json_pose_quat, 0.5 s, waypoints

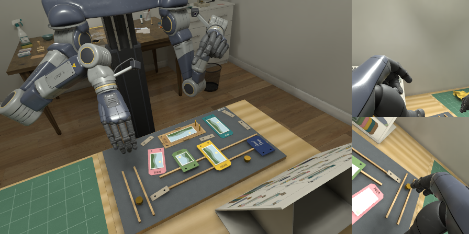R 469 -154 159, 0 0 -100, 100 0 0, 96, tips 15 -12 123, 21 106 124, 4 106 125, -13 107 122, -28 104 102. L 429 124 319, 34 -79 -51, -83 0 -55, 33, tips 15 -14 124, 15 -80 125, 6 -44 74, -10 -40 66, -22 -39 60. Base. Camera 955 -198 571, -73 31 -61, 44 90 -6
{"right": {"position": [0.469, -0.154, 0.159], "rotation": [0.001, -0.707, -0.707, 0.001], "gripper": 0.096, "thumb": [0.015, -0.012, 0.123], "index": [0.021, 0.106, 0.124], "middle": [0.004, 0.106, 0.125], "ring": [-0.013, 0.107, 0.122], "little": [-0.028, 0.104, 0.102]}, "left": {"position": [0.429, 0.124, 0.319], "rotation": [0.114, 0.520, -0.696, 0.481], "gripper": 0.033, "thumb": [0.015, -0.014, 0.124], "index": [0.015, -0.080, 0.125], "middle": [0.006, -0.044, 0.074], "ring": [-0.010, -0.040, 0.066], "little": [-0.022, -0.039, 0.060]}, "base": [0.000, 0.000, 0.000]}

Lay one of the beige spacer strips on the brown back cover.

{"right": {"position": [0.469, -0.154, 0.160]}, "left": {"position": [0.444, 0.184, 0.241], "rotation": [0.004, 0.624, -0.746, 0.231], "thumb": [0.014, -0.014, 0.124], "middle": [0.006, -0.044, 0.075], "ring": [-0.010, -0.041, 0.066], "little": [-0.021, -0.039, 0.059]}}
